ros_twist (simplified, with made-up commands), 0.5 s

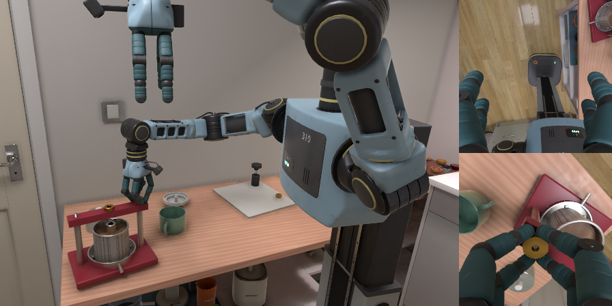R 499 -308 1007, 0 0 -100, 64 77 0, 2, tips 19 -9 130, 19 9 129, -19 8 130, -19 -8 129. L 458 123 1414, 0 0 -100, 0 -100 0, 112, tips 19 66 131, 19 -66 131, -19 -66 131, -19 66 131. Base. Camera 472 667 1490, -25 -91 -32, -97 24 5

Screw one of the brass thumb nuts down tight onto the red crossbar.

right_twist: {linear: {x: 0.001, y: -0.001, z: 0.001}, angular: {x: 0.00, y: 0.00, z: -1.01}}
right_gripper: {position: 0.000}
right_thumb: {thumb_x: 0.000, thumb_y: 0.000, thumb_z: 0.000}
right_index: {index_x: 0.000, index_y: 0.000, index_z: 0.000}
right_middle: {middle_x: 0.000, middle_y: 0.000, middle_z: 0.000}
right_ring: {ring_x: 0.000, ring_y: 0.000, ring_z: 0.000}
left_twist: {linear: {x: 0.000, y: -0.001, z: 0.000}, angular: {x: 0.00, y: 0.00, z: 0.00}}
left_gripper: {position: 0.112}
left_thumb: {thumb_x: 0.000, thumb_y: 0.000, thumb_z: 0.000}
left_index: {index_x: 0.000, index_y: 0.000, index_z: 0.000}
left_middle: {middle_x: 0.000, middle_y: 0.000, middle_z: 0.000}
left_ring: {ring_x: 0.000, ring_y: 0.000, ring_z: 0.000}
cmd_vel: {linear: {x: 0.000, y: 0.000}, angular: {z: 0.000}}
